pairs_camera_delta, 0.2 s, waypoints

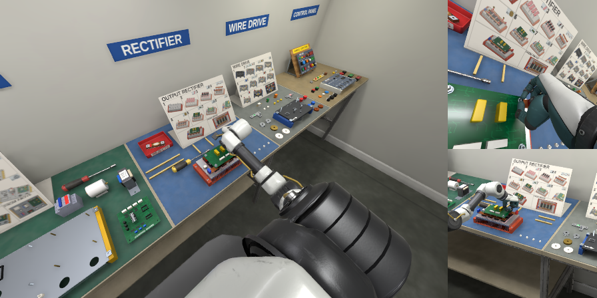R 14 -33 859, -3 61 79, -32 -76 57, 1, tips 18 35 107, 19 56 108, 7 45 63, -10 41 56, -22 42 51. Base. Head -40 48. Camera 699, 0 -67 -74

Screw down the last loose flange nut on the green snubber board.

position x=+1 y=+2 z=+0 rotation rx=+0.3 ry=+17.2 rz=+18.3 grip=-1 thumb thumb_x=+4 thumb_y=+13 thumb_z=-8 index index_x=+3 index_y=-11 index_z=-7 middle middle_x=+0 middle_y=-1 middle_z=+1 ring ring_x=+0 ring_y=+1 ring_z=-1 little little_x=+0 little_y=+0 little_z=+0 | base forward=+0 left=+0 turn_left=+0.0
